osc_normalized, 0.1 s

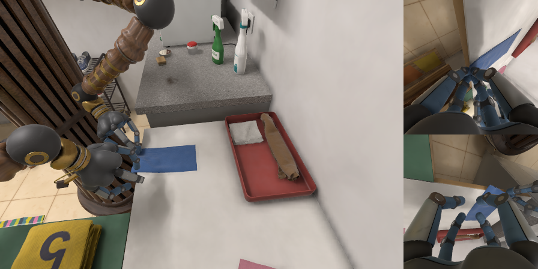R 486 -237 892, 20 36 -91, 3 93 37, 44, tips 0 -32 179, 32 0 179, 0 32 179, -32 0 179. L 400 -112 839, 70 -24 -67, 47 86 19, 1, tips 0 11 181, 11 -2 183, 0 -10 183, -10 2 181. Base. Camera 834 -444 1419, -26 62 -74, 94 33 -5

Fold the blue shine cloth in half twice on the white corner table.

[-0.046, -0.003, -0.006, 0.051, -0.028, -0.019, 0.61, 0.000, -0.006, -0.006, -0.004, 0.000, -0.006, 0.000, -0.005, -0.006, 0.009, 0.000, -0.006, 0.000, 0.000, 0.000, 0.000, 0.000, 0.000, 1.00, 0.000, 0.000, 0.000, 0.000, 0.000, 0.000, 0.000, 0.000, 0.000, 0.000, 0.000, 0.000, 0.000, 0.000, 0.000]
